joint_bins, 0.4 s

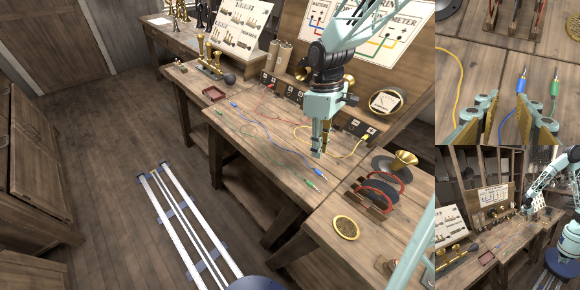R joints -13 26 119 -21 48 145, 598 42 89, -13 -30 -94, -90 43 -2, 30. Torso joints 26. Camera 53 239 603, 61 25 -75, 37 -93 0

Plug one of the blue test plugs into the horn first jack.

134 124 140 130 123 141 43 128
